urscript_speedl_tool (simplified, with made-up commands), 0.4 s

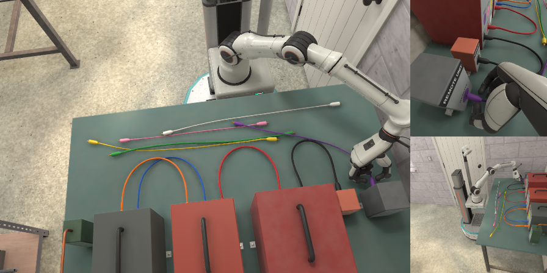R 549 1186 308, 33 79 -51, -94 34 -8, 11, tips 24 43 155, 25 90 157, 9 61 103, -14 56 89, -31 55 82. Base. Camera 2021, -7 92 40, 100 7 0

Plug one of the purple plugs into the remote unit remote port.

speedl(in_tool([-0.025, 0.004, -0.009, 0.03, -0.01, -0.04]), a=5)
rq_move(235)
set_thumb([0.000, 0.000, 0.000])
set_index([0.000, 0.000, 0.000])
set_middle([-0.002, 0.001, 0.006])
set_ring([0.000, 0.001, 0.003])
set_little([0.000, 0.000, 0.000])
set_base([0.000, 0.000, 0.000])
